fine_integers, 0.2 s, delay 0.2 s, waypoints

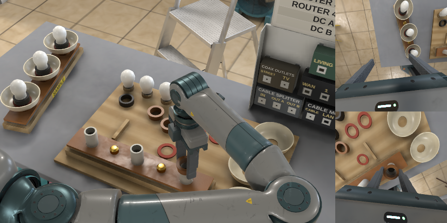R 451 -343 973, -1 0 -100, -67 -74 0, 53. L 564 409 1205, 0 0 -100, 0 -100 0, 128. Base. Camera -264 -633 1917, 65 31 -70, 43 -90 -1
45072,-34297,97287,29284,-11306,-93,5294,56393,40938,120525,31415,9,-22,12800,0,0,0

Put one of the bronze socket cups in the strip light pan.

45072,-34297,96487,29290,-11315,-54,3949,56432,40905,120505,31413,11,-6,12800,4,-37,-1
